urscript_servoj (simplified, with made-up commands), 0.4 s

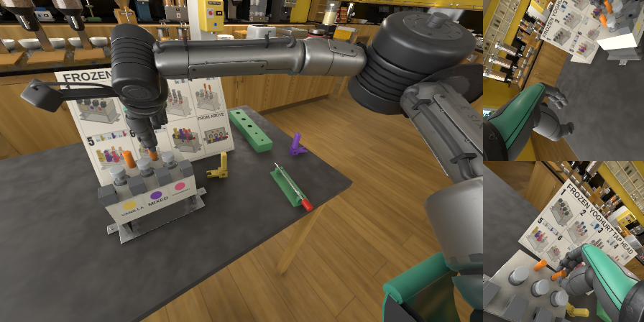R joints 118 26 -98 105 68 -74 73, 526 23 170, 6 -2 -100, 98 19 6, 5, tips 13 36 123, 24 56 124, 4 56 125, -10 43 56, -22 41 51. L joints 70 112 -40 135 93 -63 9, 394 367 217, 10 24 -96, -95 32 -2, 38, tips 15 -20 124, 24 -73 125, 6 -73 126, -10 -40 66, -21 -39 59. Torso joints 219. Base. Head -22 33. Camera 149 -33 426, 68 -31 -66, -36 -93 6
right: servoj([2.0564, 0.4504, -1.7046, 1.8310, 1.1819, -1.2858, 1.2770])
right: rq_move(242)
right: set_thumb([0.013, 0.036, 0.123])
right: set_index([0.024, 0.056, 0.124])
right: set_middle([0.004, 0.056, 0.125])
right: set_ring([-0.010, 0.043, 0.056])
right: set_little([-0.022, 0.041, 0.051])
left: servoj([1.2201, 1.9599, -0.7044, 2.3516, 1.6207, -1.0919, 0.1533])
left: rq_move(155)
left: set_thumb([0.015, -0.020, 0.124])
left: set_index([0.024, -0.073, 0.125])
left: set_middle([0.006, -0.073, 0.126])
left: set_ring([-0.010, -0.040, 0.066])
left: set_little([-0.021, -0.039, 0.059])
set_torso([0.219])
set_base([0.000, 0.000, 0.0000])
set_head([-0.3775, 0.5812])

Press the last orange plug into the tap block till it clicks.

right: servoj([2.0423, 0.4460, -1.7427, 1.8365, 1.1566, -1.2568, 1.3018])
right: rq_move(255)
right: set_thumb([0.018, 0.060, 0.113])
right: set_index([0.021, 0.046, 0.121])
right: set_middle([0.005, 0.044, 0.119])
right: set_ring([-0.011, 0.043, 0.056])
right: set_little([-0.021, 0.041, 0.051])
left: servoj([1.2169, 1.9534, -0.7013, 2.3461, 1.6188, -1.0955, 0.1529])
left: set_thumb([0.015, -0.019, 0.124])
left: set_ring([-0.010, -0.041, 0.065])
set_base([0.000, 0.000, 0.0004])
